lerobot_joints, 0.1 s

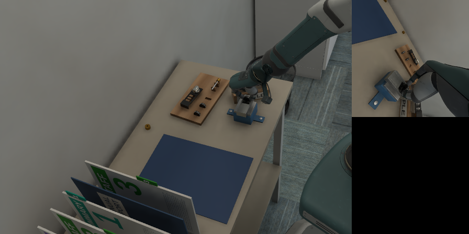R joints 3 5 141 -4 -28, 469 -27 75, 5 -28 -96, 95 31 -4, 7, tips 16 31 124, 16 61 125, 6 44 69. Torso joints 518. Base. Camera -109 666 1008, 55 -39 -74, -70 -69 -16
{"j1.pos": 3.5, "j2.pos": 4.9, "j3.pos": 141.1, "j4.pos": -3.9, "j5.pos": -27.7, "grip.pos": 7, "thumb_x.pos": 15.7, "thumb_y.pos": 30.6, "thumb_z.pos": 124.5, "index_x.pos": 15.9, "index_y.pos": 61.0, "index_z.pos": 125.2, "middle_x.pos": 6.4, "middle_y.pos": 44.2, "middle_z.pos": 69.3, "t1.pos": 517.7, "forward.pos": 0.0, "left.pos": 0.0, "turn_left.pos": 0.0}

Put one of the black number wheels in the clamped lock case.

{"j1.pos": 3.5, "j2.pos": 5.1, "j3.pos": 141.1, "j4.pos": -4.2, "j5.pos": -27.7, "grip.pos": 0, "thumb_x.pos": 15.8, "thumb_y.pos": 33.6, "thumb_z.pos": 123.9, "index_x.pos": 16.3, "index_y.pos": 58.2, "index_z.pos": 124.5, "middle_x.pos": 6.3, "middle_y.pos": 44.1, "middle_z.pos": 69.2, "t1.pos": 517.7, "forward.pos": 0.1, "left.pos": 0.0, "turn_left.pos": 0.0}
